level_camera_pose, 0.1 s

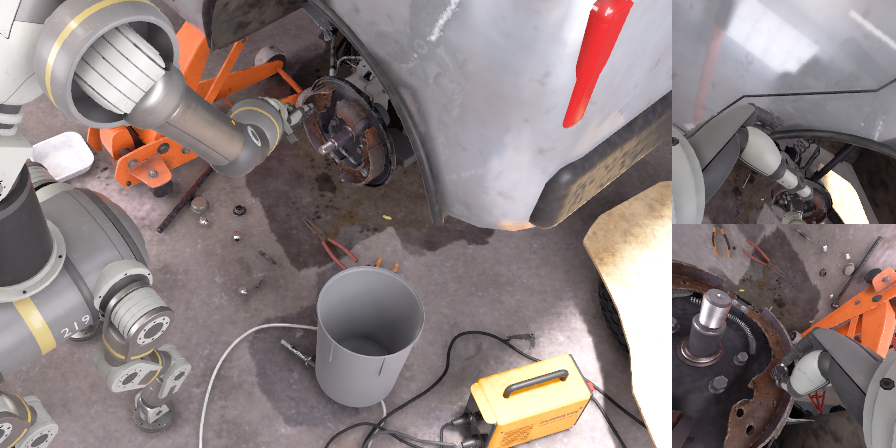R 0 1409 1403, 76 9 64, -31 92 24, 0, tips 7 32 103, 13 51 105, 6 38 53, -9 36 47, -18 35 43. L -267 1065 1419, 94 26 -24, -24 -3 -97, 81, tips 13 10 103, 18 -89 104, 3 -89 105, -11 -90 102, -24 -88 86. Camera 1915, 3 79 61, 100 -4 0
R500852601576509564469592524000t500500500i500500500m500500500r500500500l500500500 L433766605594526476476497403081t500500500i500500500m500500500r500500500l500500500

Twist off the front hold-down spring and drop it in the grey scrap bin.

R500852600576509564469592524000t499500500m500499501
